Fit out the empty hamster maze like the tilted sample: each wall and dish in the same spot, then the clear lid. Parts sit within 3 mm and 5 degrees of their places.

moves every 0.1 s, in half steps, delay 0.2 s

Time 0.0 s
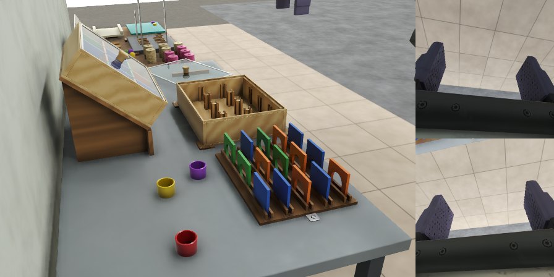C527 R554547519500600500471500596094e607515579 L606566418500600500471500596094e647532349

hold
B504500504
B516500514
B531500527
B545499540
B554498548
B558496551
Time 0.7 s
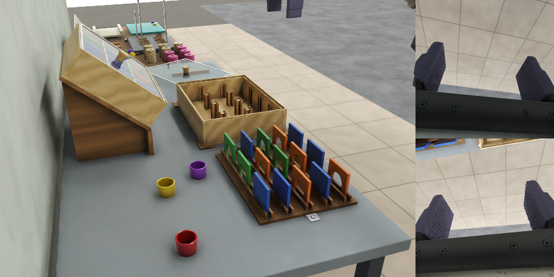C527 R544548509500600500466500594094e597515574 L601566411500600500466500594094e646532345

B557494550
B550493545
B540493536
B525494524
B510497511
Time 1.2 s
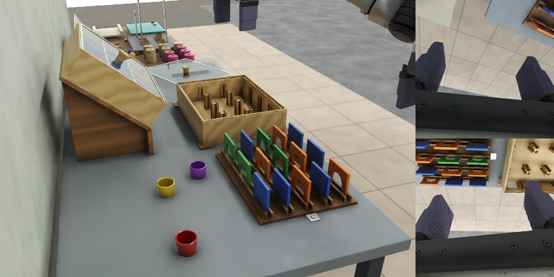C527 R509547470500600500449500586094e547515542 L584565385500600500449500586094e641532328

hold
hold
hold
hold
hold
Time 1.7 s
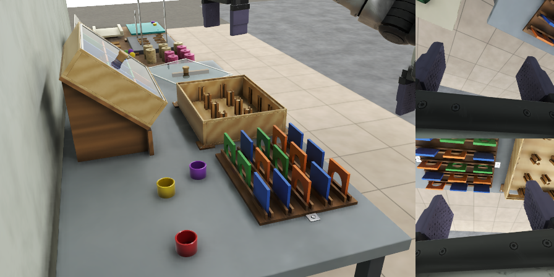C527 R508548467500600500448500585094e543515539 L584566383500600500448500585094e641532327

hold
hold
R493518474499500503464
R485536447497500504500
R477554419497500506500
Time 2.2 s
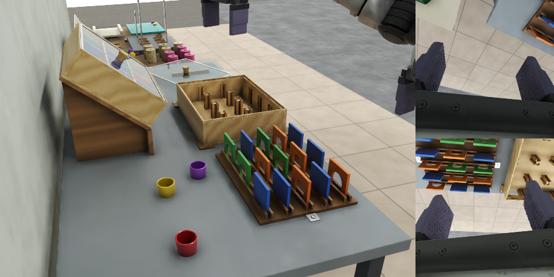C527 R507548465499600500448500585094e542515538 L583566383500600500448500585094e641532327

R473564403495500507500
R472572397494500510500e475516416
R471572395494500510500e480518411
R471572395494500510500e482524407
R472572393494500510500e485532404
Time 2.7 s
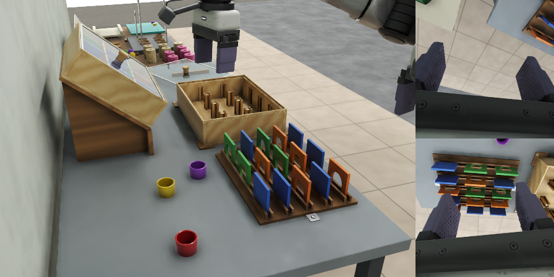C527 R499565441493600496448500585064e536519517 L583566383500600500448500585094e641532327

R470572393492500511500e488538402
R471572395492500511500e495542403
R471572395494500510500e503548396
R471570395494500510500e509554391
R471572395494500510500e517564389
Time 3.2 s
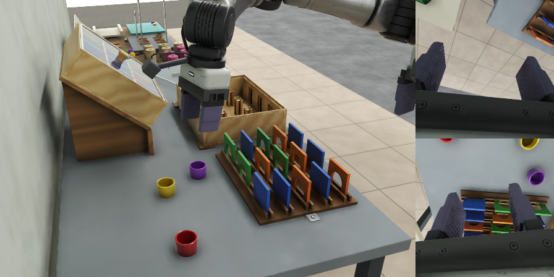C527 R492585413485598491448500585058e533530490 L583566383500600500448500585094e641532327

R472578401493500508500e526570388
R479594423495500507500e530578407
R486606449497500506500e528578430
R494596476
R496570493
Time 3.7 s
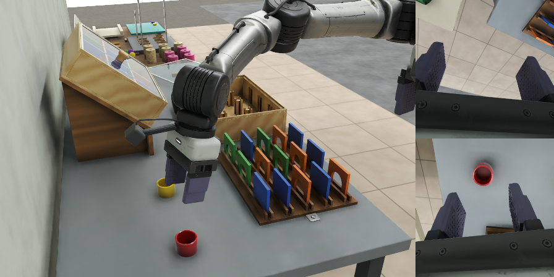C527 R486608391479597487448500585058e540549464 L583566383500600500448500585094e641532327

R496540500
hold
hold
hold
hold
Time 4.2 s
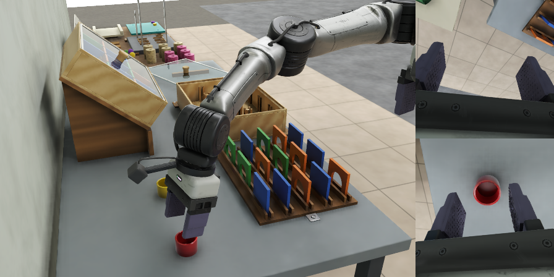C527 R485618390478597487448500585058e541556461 L583566383500600500448500585094e641532327

hold
R501528502
R504556503500500500460
R505558502500500500460
R503540501498500501460
R498520501
hold
